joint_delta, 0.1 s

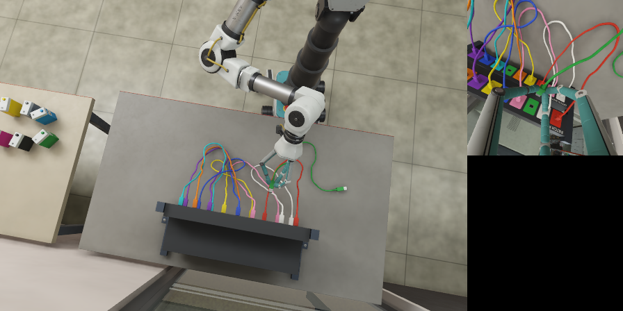R joints 28 35 -49 121 11 -96 -25, 595 -199 181, 57 -15 -81, 23 97 -1, 7, tips 0 -19 198, 6 2 198, -4 2 197. Torso joints 543. Base. Camera 713 -331 1218, -20 -1 -98, -3 100 0

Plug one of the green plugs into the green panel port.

R547500513418553577435501t500521493i489484492m510483493 B500500500
